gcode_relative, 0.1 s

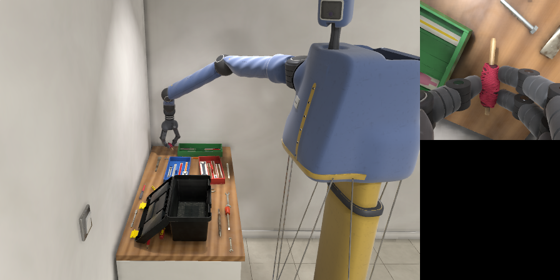R 639 -963 73, 1 -1 -100, 95 30 0, 15, tips 0 -20 176, 15 18 178, -15 17 178. Base. Camera 718 1294 1061, -14 -91 -39, -99 15 1

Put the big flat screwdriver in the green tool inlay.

G91 G1 X-0.3 Y0.2 Z0.8 A0.0 B0.0 C0.0 S0.1
